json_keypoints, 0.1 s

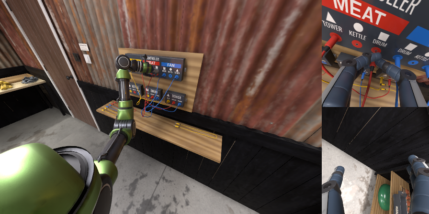R 383 -244 738, 85 -24 -47, 23 -63 74, 126, tips 0 -75 146, 12 74 147, -12 74 147. L 744 418 1286, 86 -2 -51, 11 -97 22, 0, tips 0 7 142, 12 3 142, -12 -13 147. Base. Head 27 34. Camera 111 42 1515, 73 38 -57, 46 -89 0
{"right": {"points": [280.9, -214.5, 793.9, 366.1, -197.8, 683.5, 399.4, -289.9, 791.9], "thumb": [0.0, -74.9, 145.6], "index": [11.5, 73.7, 146.7], "middle": [-11.5, 73.7, 146.7]}, "left": {"points": [640.6, 419.9, 1347.1, 744.8, 408.3, 1287.8, 742.5, 427.7, 1283.4], "thumb": [0.0, 7.1, 142.3], "index": [11.5, 3.0, 141.7], "middle": [-11.5, -12.6, 146.9]}, "base": [0.0, 0.0, 0.000], "head": [0.478, 0.600]}

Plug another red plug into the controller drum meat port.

{"right": {"points": [281.1, -214.6, 793.9, 366.3, -197.7, 683.5, 399.6, -290.1, 791.7], "thumb": [0.0, -74.8, 145.6], "index": [11.5, 73.6, 146.8], "middle": [-11.5, 73.6, 146.8]}, "left": {"points": [645.9, 419.9, 1346.9, 750.1, 408.3, 1287.6, 747.8, 427.7, 1283.2], "thumb": [0.0, -16.4, 127.6], "index": [11.5, 13.9, 134.5], "middle": [-11.5, 13.7, 133.8]}}
